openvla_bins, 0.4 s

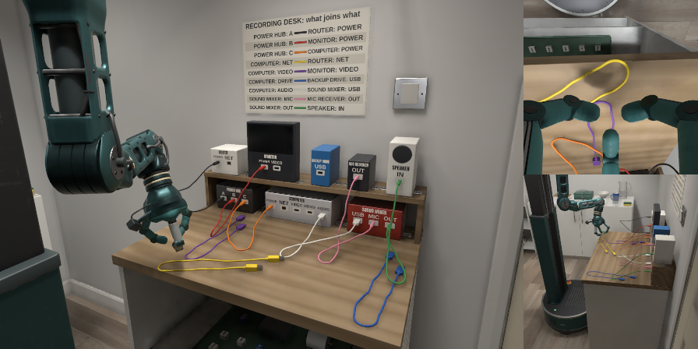R -215 166 829, 5 86 50, -53 -40 75, 27, tips 0 -22 137, 19 11 137, -19 11 137. Base. Camera 430, -2 -97 -26

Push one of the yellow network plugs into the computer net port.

190 127 120 106 137 131 50 128 128 128 128 128 128 128 128 128 128 128 128
